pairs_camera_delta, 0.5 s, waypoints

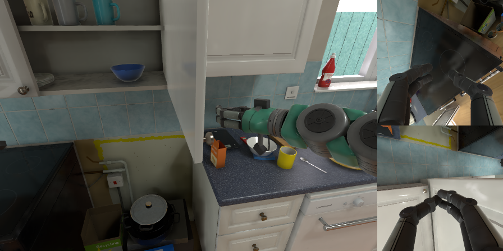R 89 -36 528, -62 -19 76, -77 29 -56, 0, tips 0 -6 144, 12 3 146, -12 3 146. L -631 126 607, -43 42 80, 45 87 -21, 30, tips 0 24 146, 12 -23 147, -12 -23 146. Camera 1521, 0 -89 -46

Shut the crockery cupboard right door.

R: position x=-53 y=+4 z=-9 rotation rx=-0.1 ry=-5.1 rz=-2.7 thumb thumb_x=+0 thumb_y=+1 thumb_z=-1 index index_x=+0 index_y=-1 index_z=+0 middle middle_x=+0 middle_y=+0 middle_z=-1 | L: position x=+0 y=+0 z=+0 rotation rx=-0.1 ry=+0.0 rz=+0.0 thumb thumb_x=+0 thumb_y=+0 thumb_z=+0 index index_x=+0 index_y=-1 index_z=+0 middle middle_x=+0 middle_y=+0 middle_z=+0
